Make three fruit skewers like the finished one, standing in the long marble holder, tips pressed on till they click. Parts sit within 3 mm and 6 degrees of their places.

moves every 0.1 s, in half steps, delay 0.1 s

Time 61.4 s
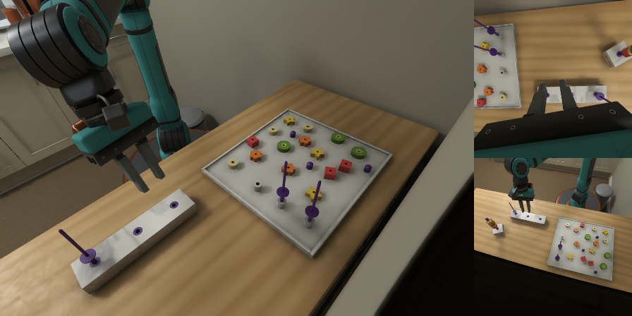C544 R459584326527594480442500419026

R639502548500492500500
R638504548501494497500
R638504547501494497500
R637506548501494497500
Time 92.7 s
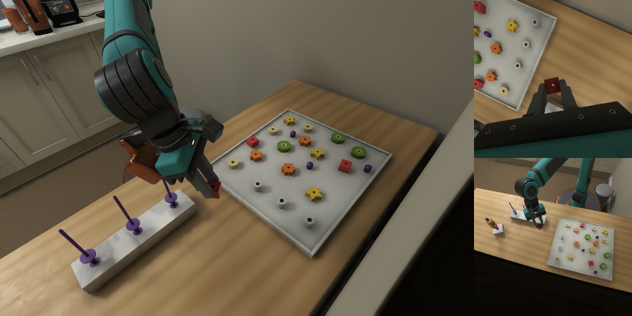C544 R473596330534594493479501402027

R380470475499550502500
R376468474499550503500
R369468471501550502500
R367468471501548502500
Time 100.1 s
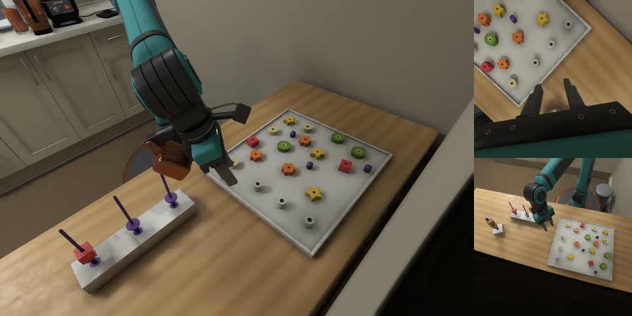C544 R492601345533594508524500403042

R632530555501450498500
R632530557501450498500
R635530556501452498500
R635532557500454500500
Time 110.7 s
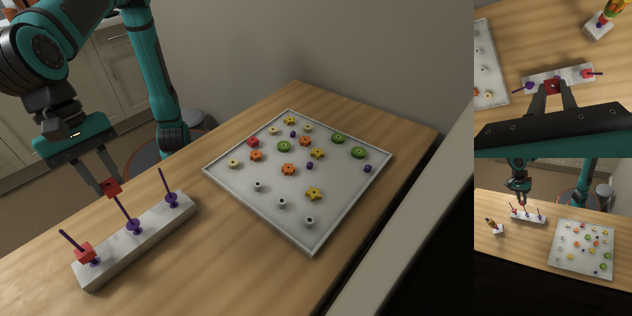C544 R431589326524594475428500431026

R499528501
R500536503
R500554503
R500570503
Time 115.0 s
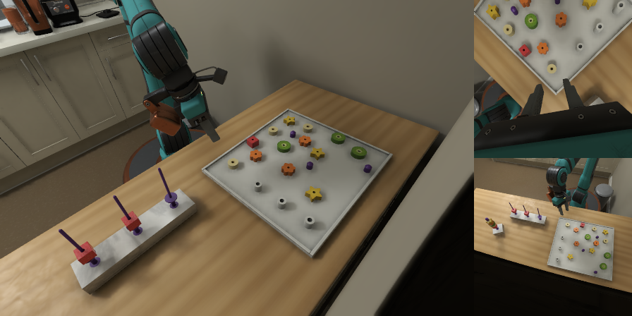C544 R479602383532594509527500404039

R592554599501452498500
R588564592501456498500
R576570582501462498500
R558570561501472498500
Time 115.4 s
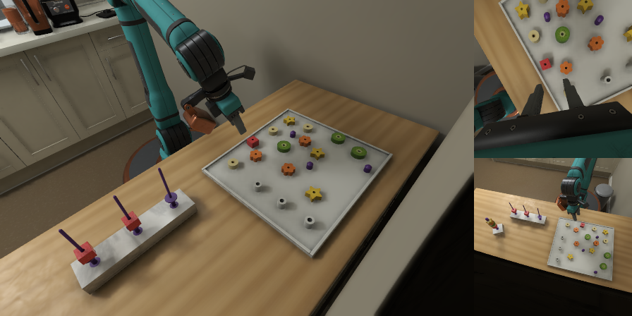C544 R494611398529594517552500415039

R538562541501482498500
R520548524
R509532512500496500500
hold
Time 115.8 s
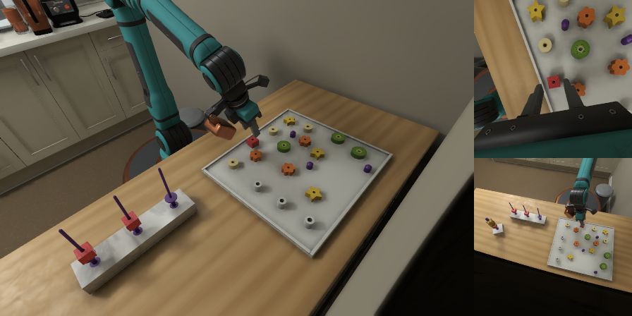C544 R500621404527594521561500420039

hold
hold
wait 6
R497500500
hold
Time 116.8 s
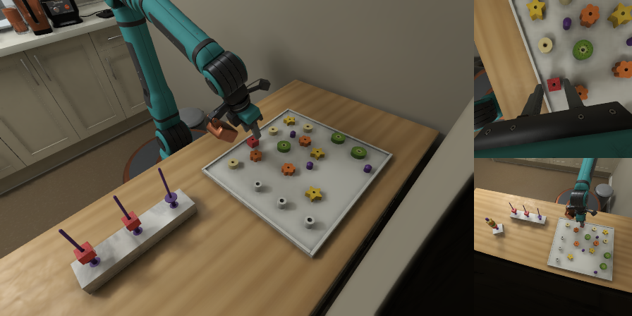C544 R501623405527594521561500421039

hold
hold
R497510500500502500500
R497522498500504500500
R497532498
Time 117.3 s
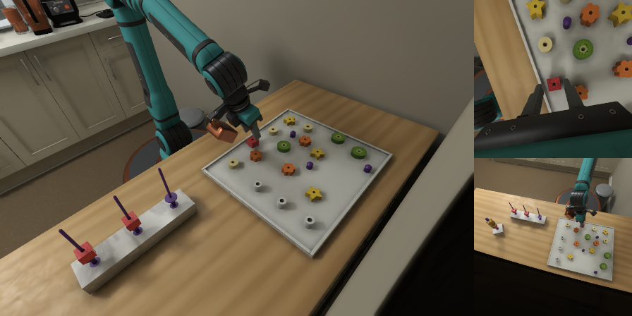C544 R500624405527594521561500421039

R498534499
R499528502
R499520502
R499510502
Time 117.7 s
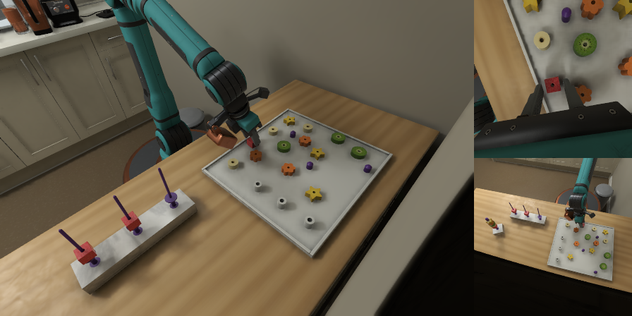C544 R500629404527594520560500420039

hold
R499500502
R499498502500500500497
hold
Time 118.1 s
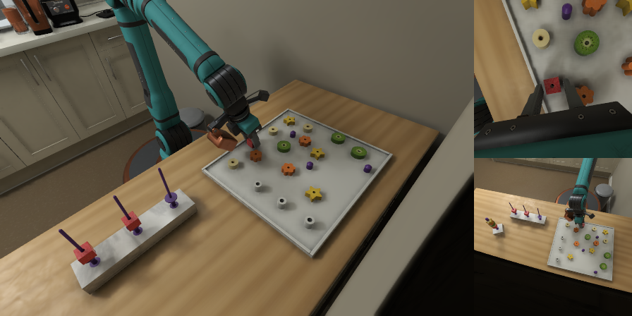C544 R500631404527594520560500420039

R499498502500500500497
hold
R499498502500500500497
hold
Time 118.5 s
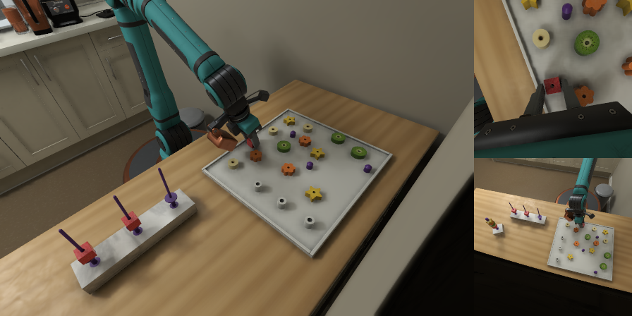C544 R500631405527594520560500420030

R499498502500500500497
hold
R499498502500500500497
hold
hold
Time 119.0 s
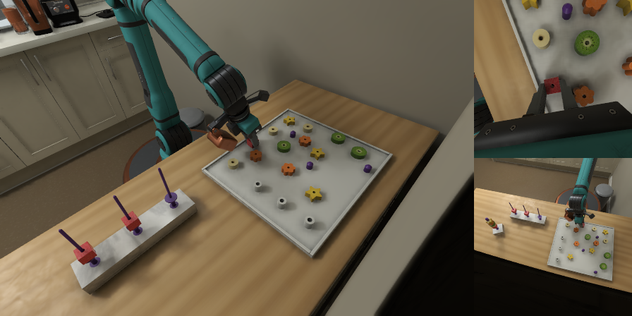C544 R500630405527594521560500420027

hold
R498482499
R494464495498504499500
R485440484498514499500
R473426473500528500500
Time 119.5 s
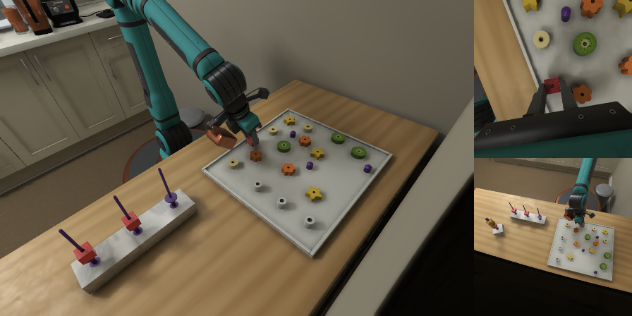C544 R500626404528594520558500418027

R464422460500540500500
R459426452500546500500
R456436448500548500500
R457444446500548500500
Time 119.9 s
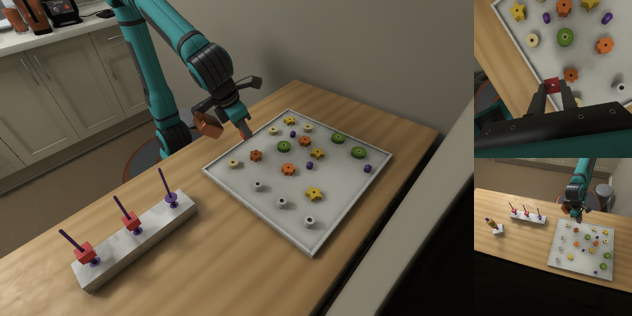C544 R493614396532594513536500407027

R456452448500550500500
R455456448500550500500
R456458451500550500500
R458462449498548500500
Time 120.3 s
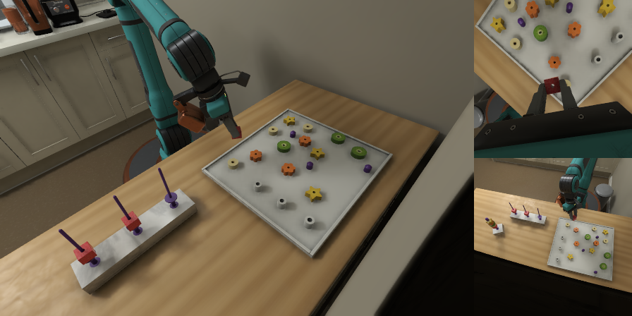C544 R486606387534594503509501400027

R456464450498550500500
R457464449498550500500
R455466448500550500500
R455466447500548500500
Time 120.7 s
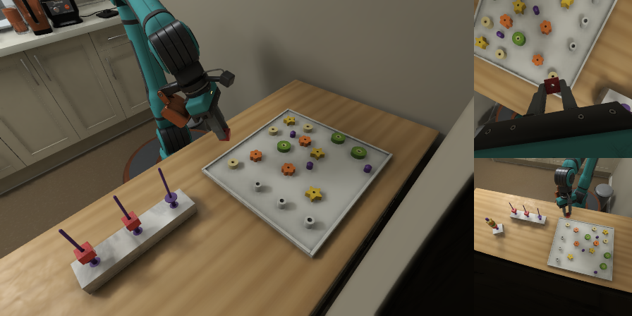C544 R479601379534594493480500402027

R454466446500548502500
R453464444499548502500
R450464443498550501500
R448464440498550501500
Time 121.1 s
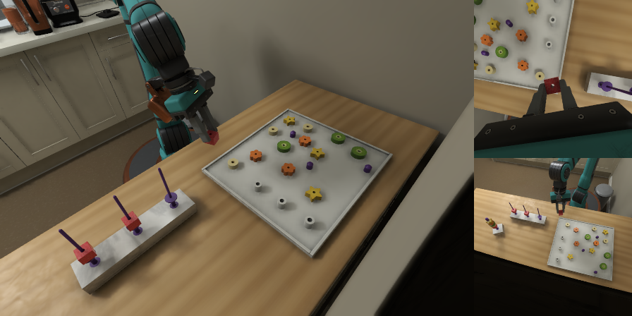C544 R472595369530594484454500411027

R443460435500550500500
R444460431500546500500
R447462437500536500500
R455468449498524501500
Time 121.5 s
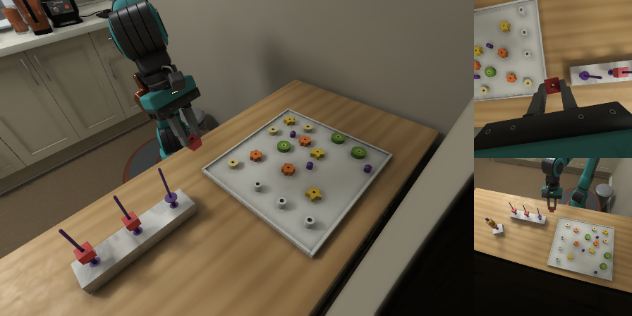C544 R463589358525594477432501427027

R467476465
R480484477499506501500
R489490489
hold
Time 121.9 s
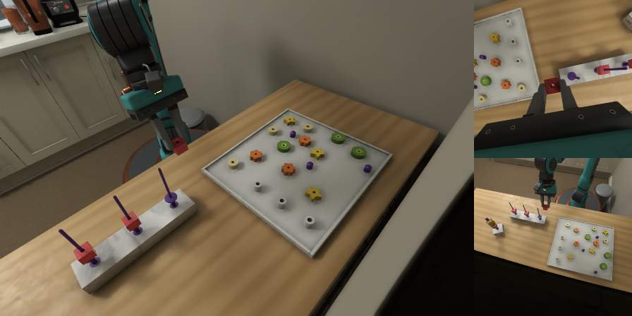C544 R458586353524594476428500431027

hold
hold
hold
R486498489
R471498475
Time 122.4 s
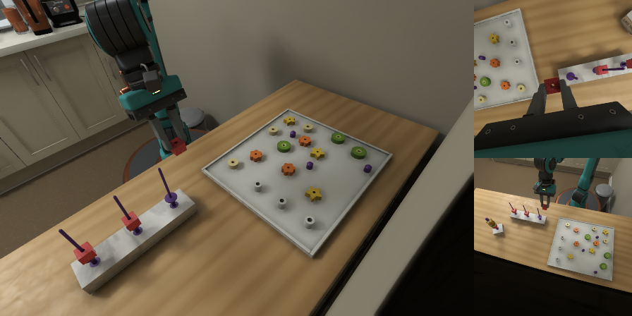C544 R458586352523594475428500431027

R453498460
R445500453
R453506460
R467514474
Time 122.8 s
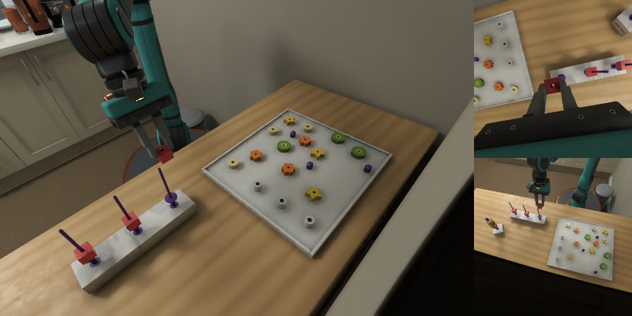C544 R451586346524594475428500431027

R483520489
R491522497
R497528500
R499536501
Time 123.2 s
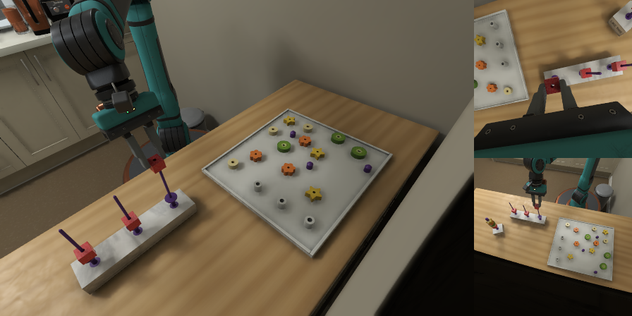C544 R448590343524594475428500431027

R500554503
R500572503
R500584503
R499588501
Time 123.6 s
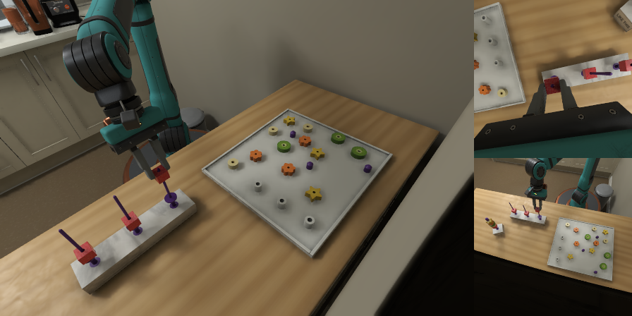C544 R448601343524594475428500431027

R499578501
R499564501
R500542503
R500526503
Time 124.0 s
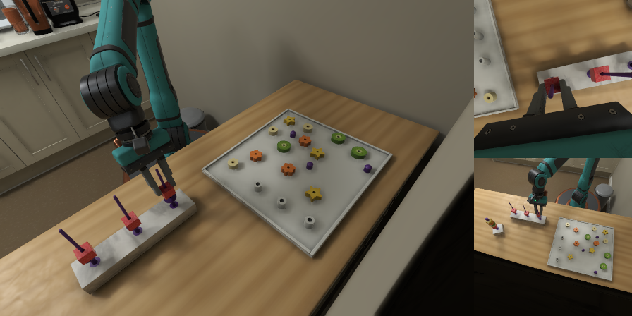C544 R448613343524594475428500431027

R500512503
hold
hold
hold
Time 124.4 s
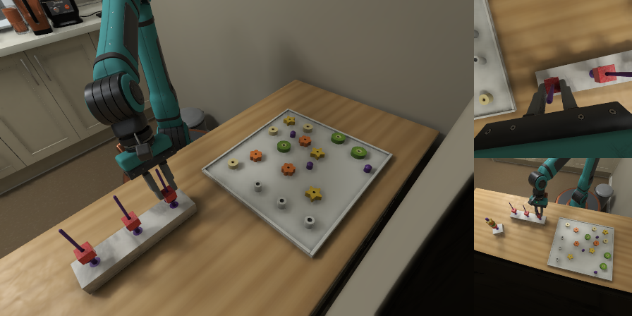C544 R448615343523594475428500431027

hold
hold
R500498503500500500513
hold
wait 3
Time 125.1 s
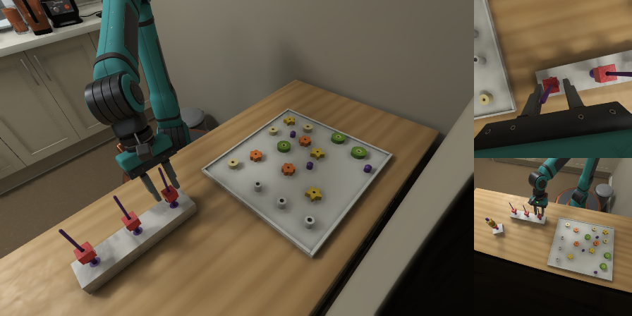C544 R448615343523594475428500431040

hold
R497482503
R496464504
R493436507
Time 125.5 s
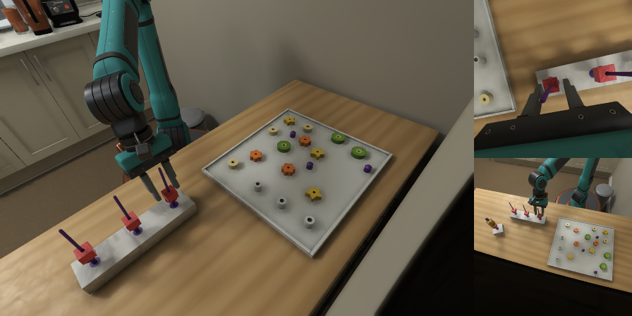C544 R448614344523594475428500431040

R492414511
R493400516
R498396520500498500500
R513416532
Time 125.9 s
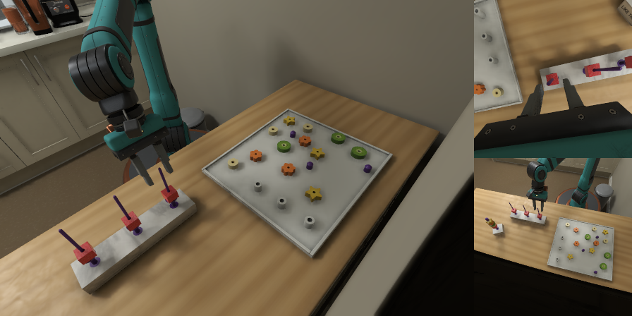C544 R446599346524594475428500431040

R532442545
R556476563500496500500
R574502576500496500505
R590518586499494499500
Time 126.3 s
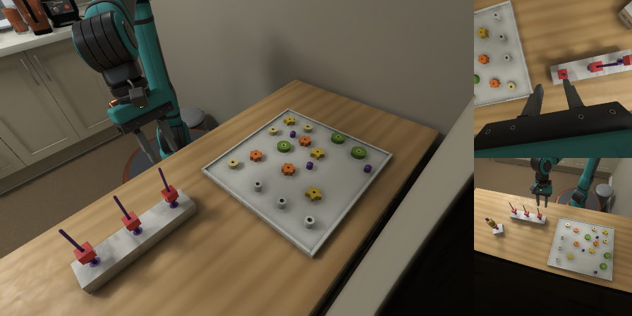C544 R454592354524594476429500429041

R598528592499494499500
R598540594501494499500
R596550590501494499500
R590564585501494499500
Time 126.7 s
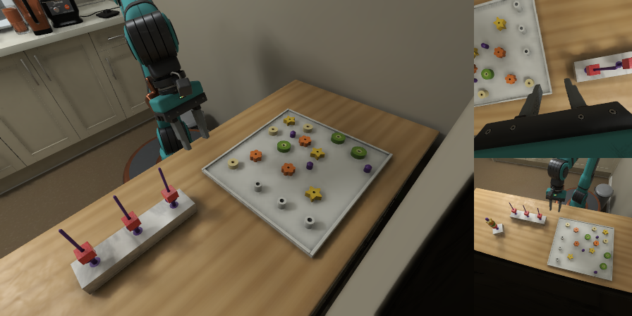C544 R470598369524594476431499427045

R583576579501492499500
R567588566
R551594550501494499500
R532586533
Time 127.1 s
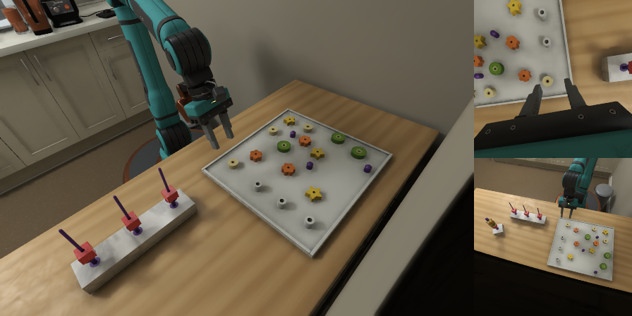C544 R481610379525594477434500425045

R517570519
R506548510
R501530504
R500516503
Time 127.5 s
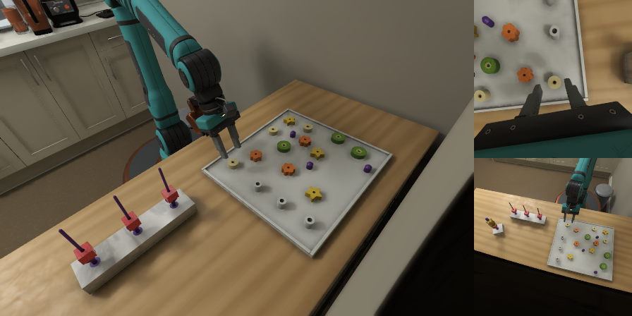C544 R485622383526594478434500424045

hold
hold
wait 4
R499512498
R499526498
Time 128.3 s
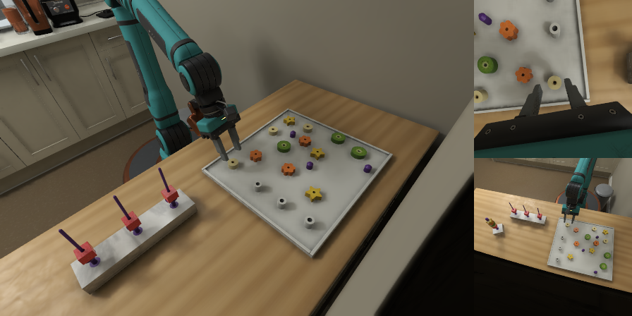C544 R485623383526594478435500424045

R499540498
R497544500
R497536503
R497526503
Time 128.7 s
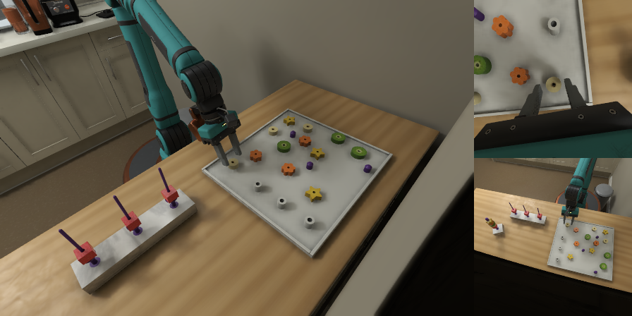C544 R485630382526594478435500424045

R498512501
hold
hold
R498498501500500500497
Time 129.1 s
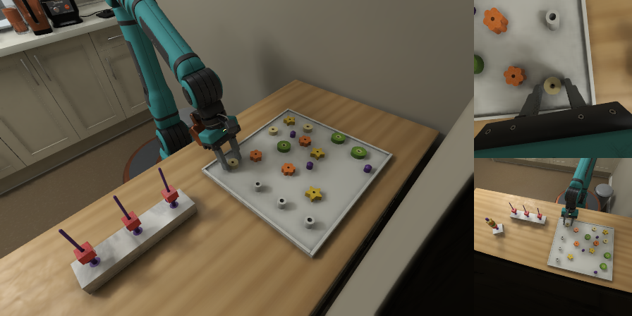C544 R484632382526594478435500424045

hold
R498498501500500500497
hold
R498498501500500500497
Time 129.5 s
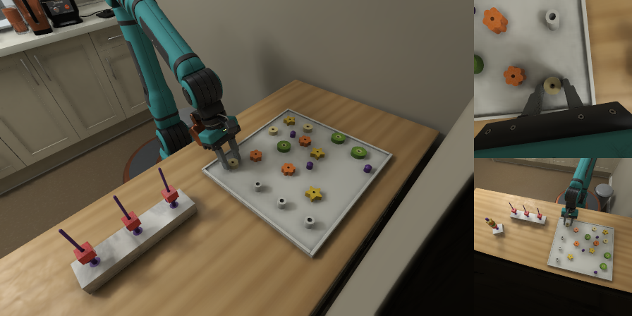C544 R484632382526594478435500424038

hold
R500498503500500500497
hold
R500498503499500498497
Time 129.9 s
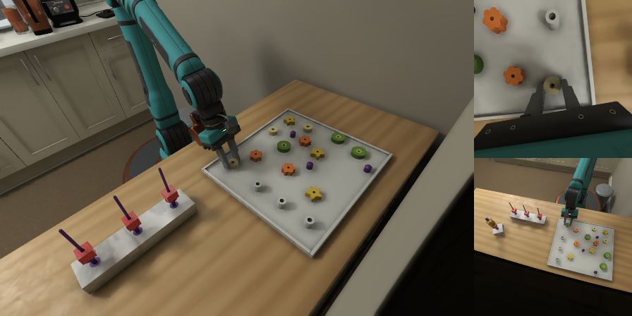C544 R484632382526594478435500424032

hold
R498498501500500500497
hold
hold
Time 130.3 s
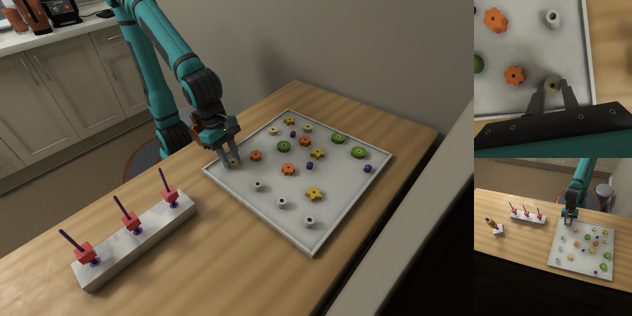C544 R484632382526594478435500424030

hold
R498482501
R500462500
R496430498
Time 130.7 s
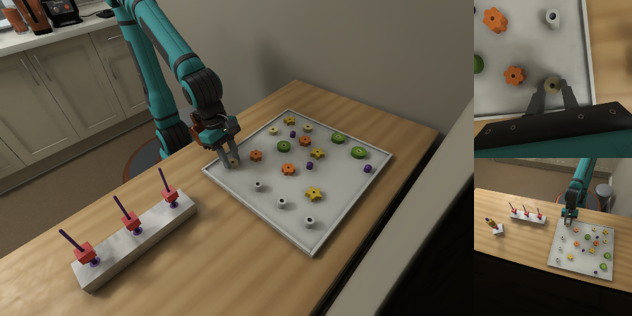C544 R484631382526594478435500424030

R493406495
R484382488
R475370477
R459370459
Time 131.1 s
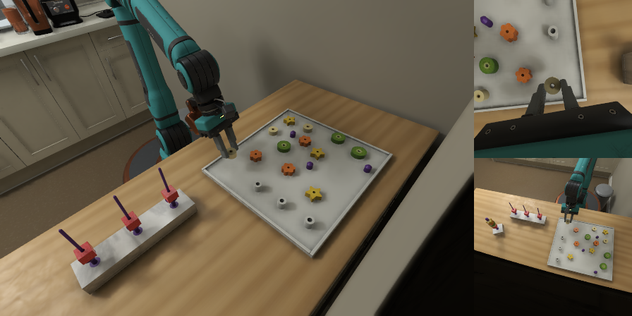C544 R483616381526594478435500424030

R444378445
R429396430
R415416417
R405438408
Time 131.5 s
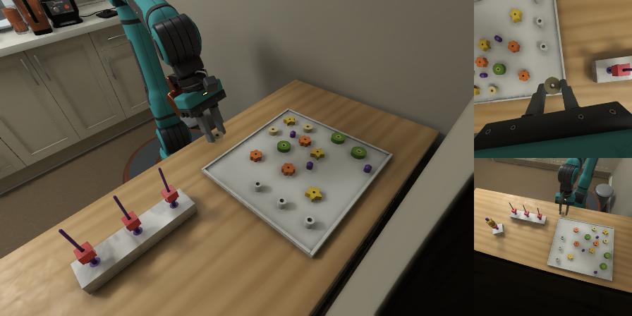C544 R474596372526594478435501424030

R400456402
R394472399
R394482396
R392488395
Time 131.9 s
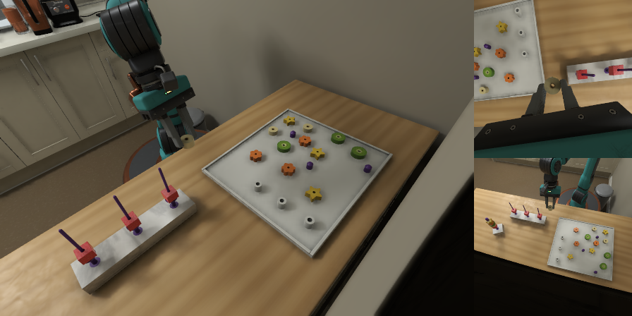C544 R458589355526594478435501424030

R392490395
R392492395
R392492395
R397494399
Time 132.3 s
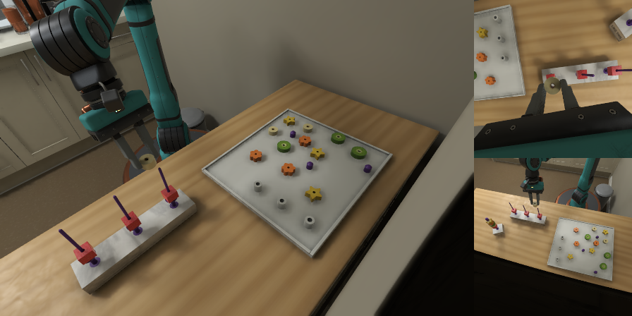C544 R440587338526594478435501424030

R405496408
R421498423
R438500440
R459502461
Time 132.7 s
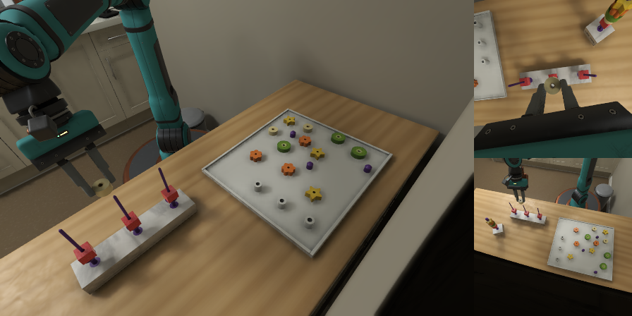C544 R425587323526594478435501424030

R475504477
hold
hold
hold
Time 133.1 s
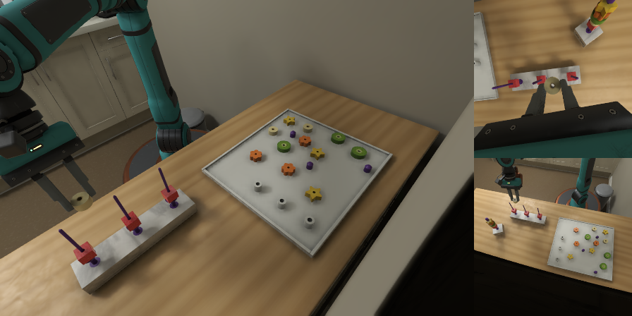C544 R421588319526594478435501424030

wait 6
R501496504
hold
hold
R489498491
R476498476
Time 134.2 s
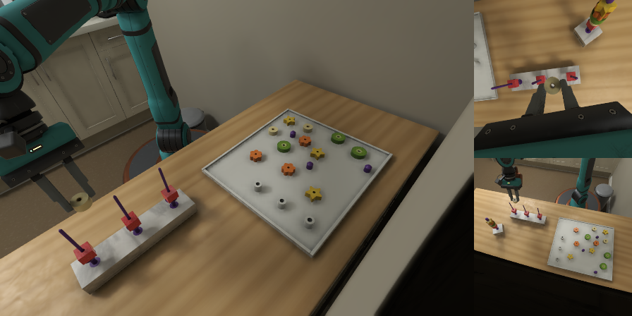C544 R421588319526594478435500424030

R462500459
R455500451
R463506460
R475514474
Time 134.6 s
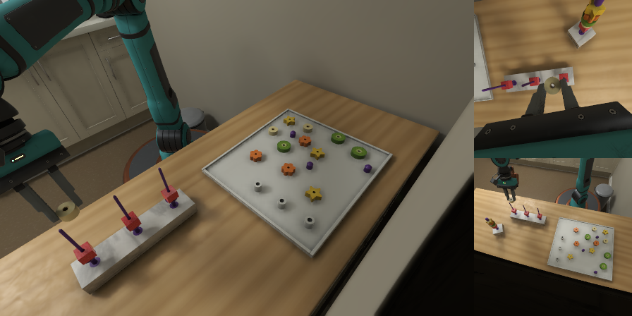C544 R415588312526594478435501424030

R488518489
R495522497
R498530501
R500542503498500501500
